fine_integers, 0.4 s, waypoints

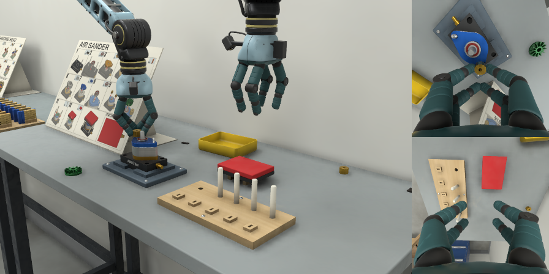R 424 -262 1069, 0 0 -100, 100 5 0, 44, tips 18 -30 131, 19 30 131, -19 31 131, -19 -31 131. L 352 48 972, 1 0 -100, -79 61 0, 14, tips 18 15 130, 19 -15 131, -19 -6 127, -19 6 127. Base. Camera -238 -785 1258, 67 68 -29, 71 -70 -1
42402,-26163,106888,-21683,-22700,0,4436,1835,-3031,13074,1857,3025,13067,-1857,3091,13094,-1857,-3078,13074,35210,4777,97163,-13893,28122,-33,1383,1835,1488,12998,1857,-1515,13079,-1857,-558,12698,-1857,610,12706,0,0,0

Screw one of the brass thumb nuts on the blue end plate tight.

42374,-26194,106885,-21688,-22707,9,4437,1890,-3089,13087,1857,3102,13075,-1857,3122,13097,-1857,-3106,13077,35886,3945,97225,-5146,30958,-31,1305,1840,1549,13002,1857,-1669,13081,-1857,-661,12671,-1857,729,12673,-10,2,4
